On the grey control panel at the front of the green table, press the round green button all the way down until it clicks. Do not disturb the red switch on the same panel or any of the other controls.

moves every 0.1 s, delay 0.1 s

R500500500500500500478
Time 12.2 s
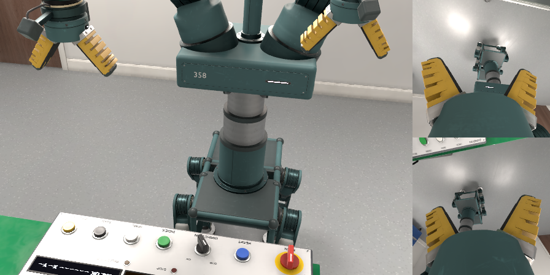C535 R444581417500600500402500519087e453507497 L561575422500600500402500519087e598495492

R505504495499500500500
R512511488498499500460
R520519478496499501460
R527525470494498501460
R532530466492498501500
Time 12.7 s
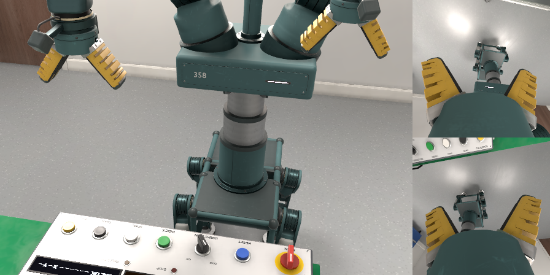C535 R450587411499600496402500518087e454509493 L561575422500600500402500519087e598495492

R533532465492498501500
R532533466492498501500
R531533466492498501460
R530534467492498501460
R530535468492498501465
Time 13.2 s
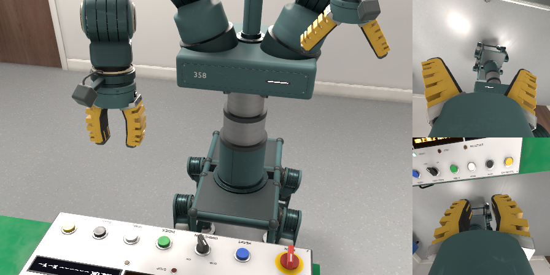C535 R466603393498599484401500514030e461518479 L561575422500600500402500519087e598495492

R528537469491498501500
R527538470491498501500
R525539473492498501500
R521537477493498501500
R516531483494498501500
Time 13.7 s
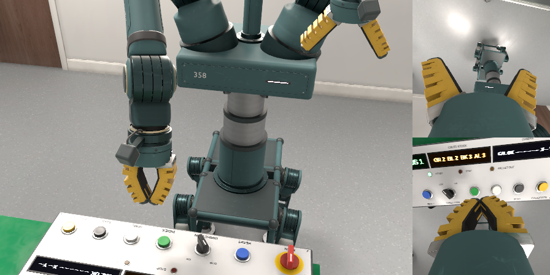C535 R480622378497596471401500511000e471532466 L561575422500600500402500519087e598495492

R510524489496499500500
R505516493497500500500
R502507497498500500500
hold
hold
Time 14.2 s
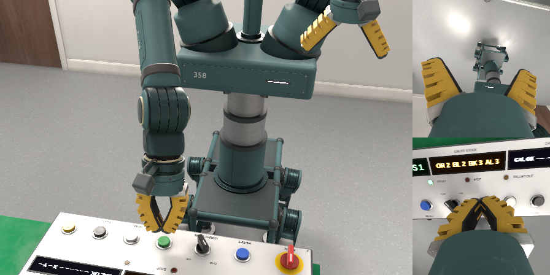C535 R483631374497594466400500509000e475540461 L561575422500600500402500519087e598495492

R500501500
R499509500
R499518500
R499521500
R499518499
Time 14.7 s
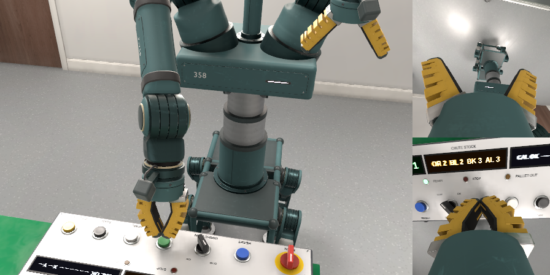C535 R483636374497594466400500509000e475542460 L561575422500600500402500519087e598495492

R499514500
R500511500
R500508500
R500507500
R500507500
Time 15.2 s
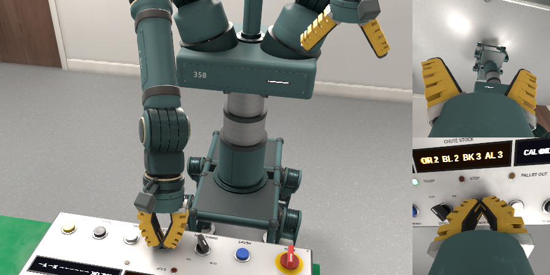C535 R483641374497594465400500509000e476546459 L561575423500600500402500519087e598495492

hold
hold
R500496501
R500485503501500500538
R501469508
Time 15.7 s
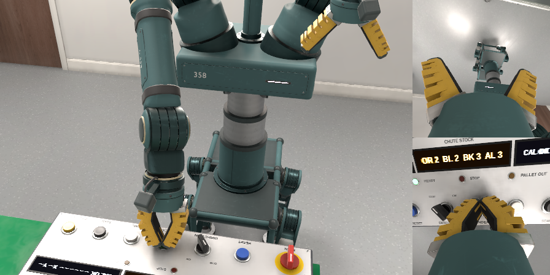C535 R483640374497594466400500509000e476546459 L561575422500600500402500519087e598495492

R502459515500500500540
R502457522500500500540
R502461527500500500540
R502467529500500500540
R503471530500500500537
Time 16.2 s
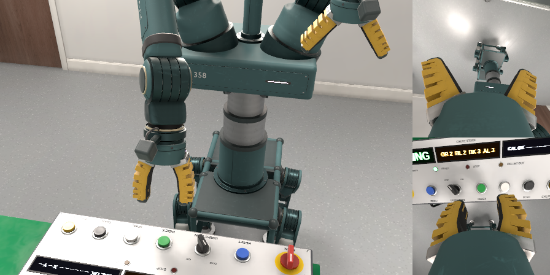C535 R484619385497594465400500509071e475524470 L561575422500600500402500519087e598495492

R502480526
R502485520
R501493511
hold
hold
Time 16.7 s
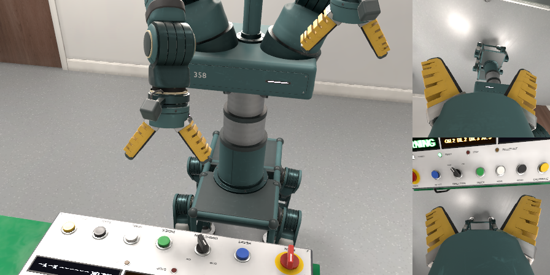C535 R485613394497594465400500509087e475516477 L561575422500600500402500519087e598495492

hold
hold
hold
hold
hold
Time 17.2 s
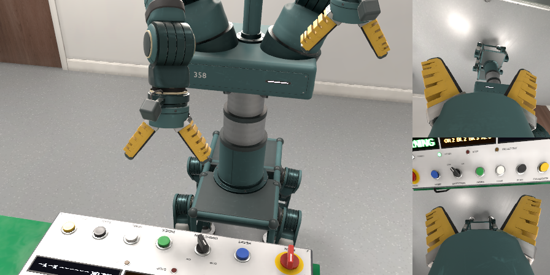C535 R485613394497594466400500509087e475516477 L561575422500600500402500519087e598495492

hold
hold
hold
hold
hold
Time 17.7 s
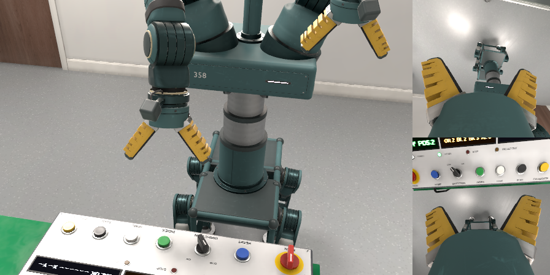C535 R485613394497594466400500509087e475516477 L561575422500600500402500519087e598495492

hold
hold
hold
hold
hold
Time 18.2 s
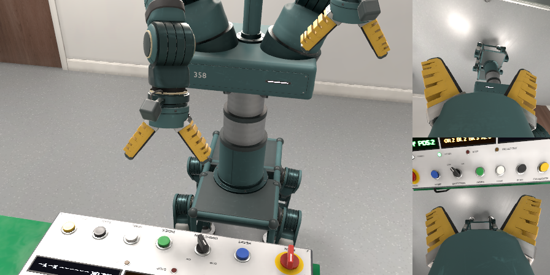C535 R485613394497594466400500509087e475516477 L561575422500600500402500519087e598495492

hold
hold
hold
hold
hold
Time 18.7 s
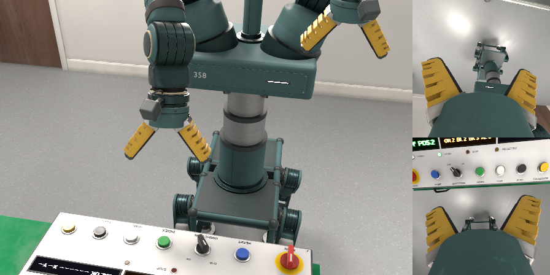C535 R485613394497594466400500509087e475516477 L561575422500600500402500519087e598495492

done
